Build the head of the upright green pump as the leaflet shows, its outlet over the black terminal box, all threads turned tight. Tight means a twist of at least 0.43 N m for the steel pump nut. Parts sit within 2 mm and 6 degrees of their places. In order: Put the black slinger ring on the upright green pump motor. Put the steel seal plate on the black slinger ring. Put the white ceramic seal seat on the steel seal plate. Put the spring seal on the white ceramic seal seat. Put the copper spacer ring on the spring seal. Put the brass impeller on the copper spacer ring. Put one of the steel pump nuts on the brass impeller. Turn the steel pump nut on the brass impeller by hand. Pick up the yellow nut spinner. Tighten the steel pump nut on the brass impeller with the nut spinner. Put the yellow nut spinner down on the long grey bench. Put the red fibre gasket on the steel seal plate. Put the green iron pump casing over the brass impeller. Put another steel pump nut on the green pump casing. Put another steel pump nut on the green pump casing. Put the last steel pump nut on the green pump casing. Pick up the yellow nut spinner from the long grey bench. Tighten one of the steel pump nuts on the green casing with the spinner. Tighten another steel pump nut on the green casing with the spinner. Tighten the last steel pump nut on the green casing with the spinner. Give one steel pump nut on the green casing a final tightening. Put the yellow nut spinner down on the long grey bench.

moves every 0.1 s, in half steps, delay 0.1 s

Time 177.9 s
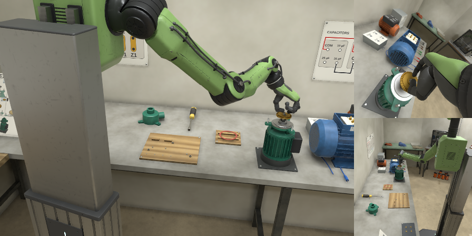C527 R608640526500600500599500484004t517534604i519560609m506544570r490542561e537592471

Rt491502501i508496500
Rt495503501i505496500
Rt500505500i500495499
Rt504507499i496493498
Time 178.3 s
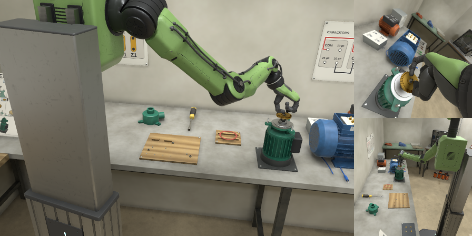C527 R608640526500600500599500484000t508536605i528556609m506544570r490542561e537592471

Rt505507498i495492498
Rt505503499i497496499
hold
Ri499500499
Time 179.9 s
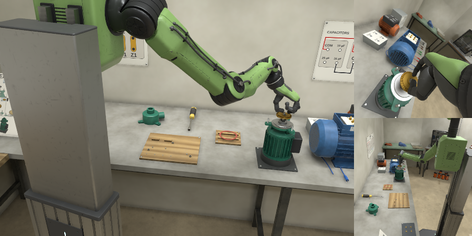C527 R608640526500600500599500484004t516534604i520560609m506544570r490542561e537592471

Rt492503501i506496500
Rt498504499i502495499
Rt503506498i497493498
Rt506507498i496492498
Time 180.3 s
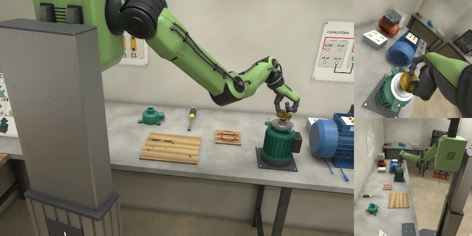C527 R608640526500600500599500484000t507537605i527555609m506544570r490542561e537592471

Rt505504499i496495498
Rt504502500
hold
Rt503500500
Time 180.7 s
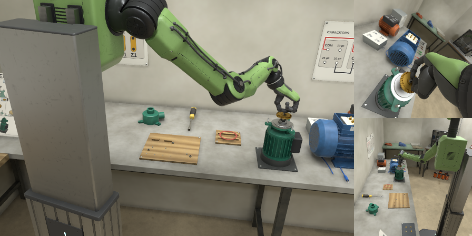C527 R608640526500600500599500484000t513542604i523551607m506544570r490542561e537592471

Ri498500499
Rt504499499
Rt504500499i498499499
hold
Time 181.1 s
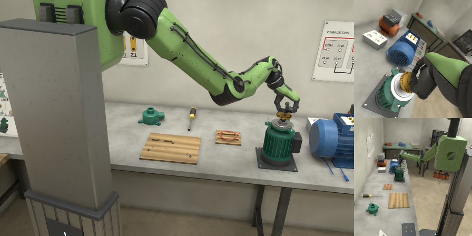C527 R608640526500600500599500484000t516541603i520552607m506544570r490542561e537592471

Rt503501499i499499500
Rt501495501i498505502
Rt501494501i498508502
Rt500494501i499508501
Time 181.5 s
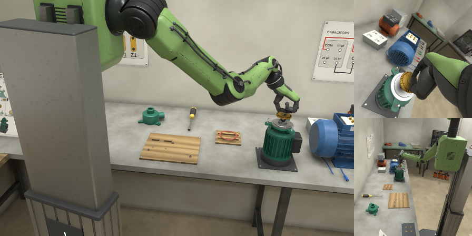C527 R608640526500600500599500484000t518538604i519554608m506544570r490542561e537592471

Rt498496501i502505500
Rt494499501i505501500
Rt491501500i508498500
Rt491502500i507496500
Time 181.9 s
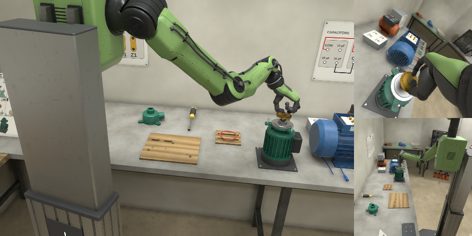C527 R608640526500600500599500484003t514534605i522560609m506544570r490542561e537592471

Rt495503500i504495500
Rt501505500i499494499
Rt505507499i496493498
Rt505507498i495493497
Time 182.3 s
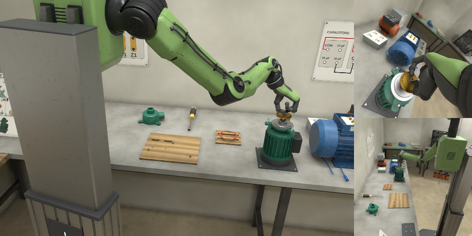C527 R608640526500600500599500484000t508538605i526554608m506544570r490542561e537592471

Rt504503499i497496499
Rt503500500i498499500
Rt503499500
Rt503499499
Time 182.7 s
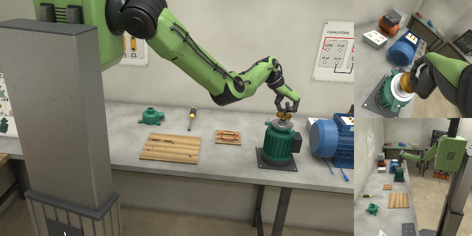C527 R608640526500600500599500484000t513542604i522550608m506544570r490542561e537592471

Rt504500499i499500499
Ri498500499
Rt504501499
hold
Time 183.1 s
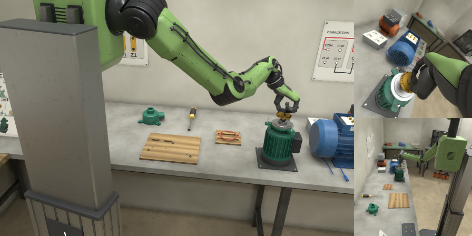C527 R608640526500600500599500484000t516541603i520552607m506544570r490542561e537592471

hold
Rt500495501i498506501
Rt500493501i498509501
Ri499508501
Rt496497501i503504501
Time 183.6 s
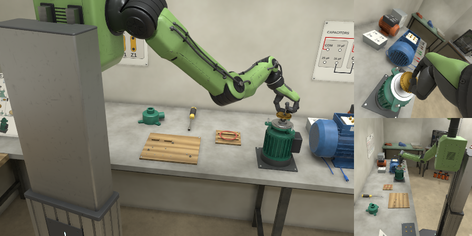C527 R608640526500600500599500484000t517537604i518557608m506544570r490542561e537592471

Rt492500501i507499501
Rt491502500i509496500
R500500500t493502500i506495499
Rt499504500i501495499
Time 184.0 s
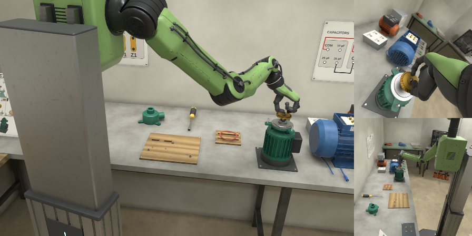C527 R608640526500600500599500484002t510535605i525559609m506544570r490542561e537592471

Rt503506499i496493498
Rt506507498i495493498
Rt505504499
hold
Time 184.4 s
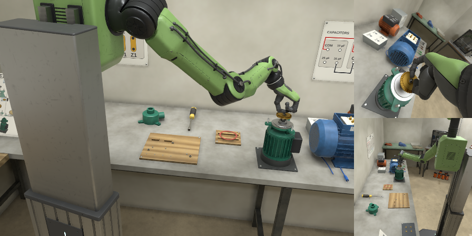C527 R608641526500600500599500484000t511541604i524551607m506544570r490542561e537592471

Rt503500500i499499499
hold
Rt503500499i498500499
Rt504500499i498500499
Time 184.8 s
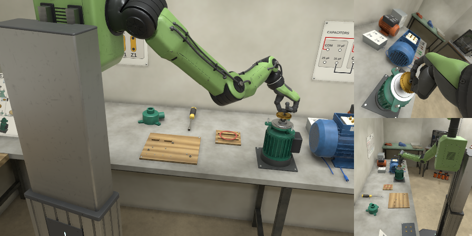C527 R608640526500600500599500484000t514542604i522551607m506544570r490542561e537592471

Rt504500499i497500499
Rt504501499i498499500
Ri499499500
Rt501495502i499505502
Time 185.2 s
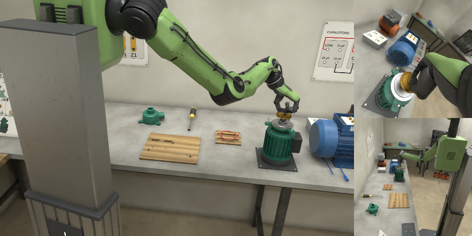C527 R608640526500600500599500484000t517540603i519552607m506544570r490542561e537592471

Rt501494501i499508501
Rt500493501i499508501
Rt497496501i502505501
Rt493499501i506501501
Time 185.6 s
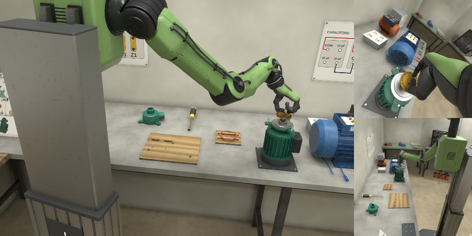C527 R608640526500600500599500484003t518534604i518560609m506544570r490542561e537592471

Rt490501500i508497500
Rt491502500i507496500
Rt497503500i503495499
Rt502505500i498494499
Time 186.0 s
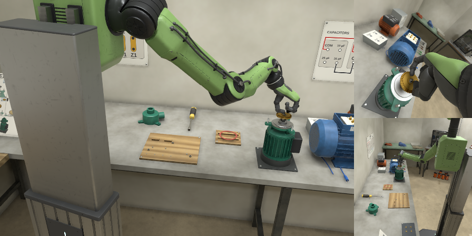C527 R608640526500600500599500484001t507535605i527557609m506544570r490542561e537592471

Rt505507499i495492498
Rt506505499
hold
Rt503501499i499499499
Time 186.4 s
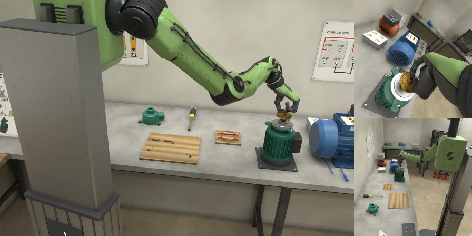C527 R608640526500600500599500484000t512541604i523550608m506544570r490542561e537592471

Rt503501499i498500499
Rt504500499
Rt505500499i498500499
Ri498500499
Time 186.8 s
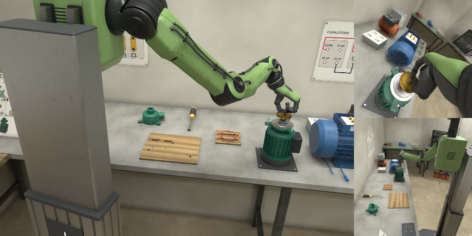C527 R608641526500600500599500484000t513541604i521551607m506544570r490542561e537592471

Rt505501499
Rt505501499i499500500
Rt504495501i499505502
Rt504494501i499508502
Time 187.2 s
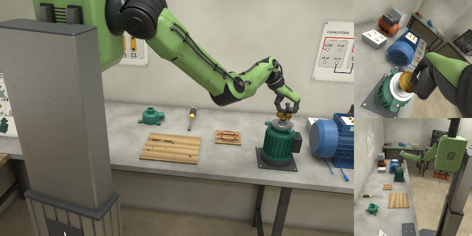C527 R608641526500600500599500484000t514541603i519552607m506544570r490542561e537592471

R498498506t504493502i499509502
Rt500496501i501505501
Rt495498501i504501500
Rt491500500i507498500
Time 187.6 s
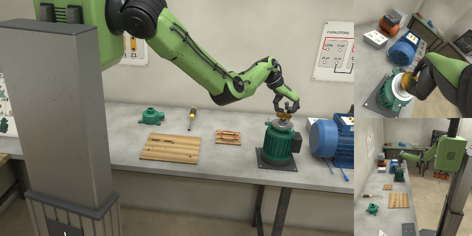C527 R608641527500600500599500484003t517534605i519561609m506544570r490542561e537592472

Rt490502501i508496500
Rt494503500i505496500
Rt500504500i500495499
Rt505506499i496493498
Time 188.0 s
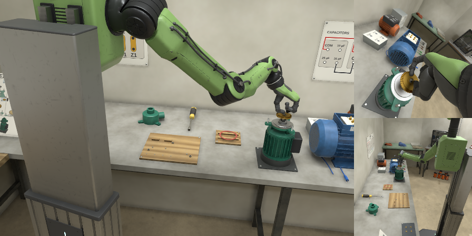C527 R608641526500600500599500484000t507536605i528556609m506544570r490542561e537592471

Rt506507498i495492497
Rt505504499i497495499
Ri498499499
Rt503500499
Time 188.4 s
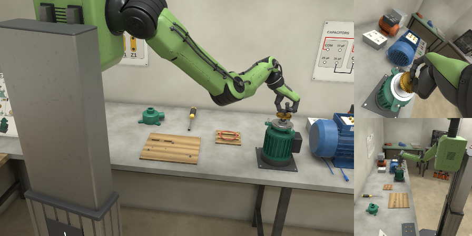C527 R608641526500600500599500484000t512542604i523550608m506544570r490542561e537592471

Rt503500499i498500499
Rt504500499
Rt505500499i498500499
Ri498500500
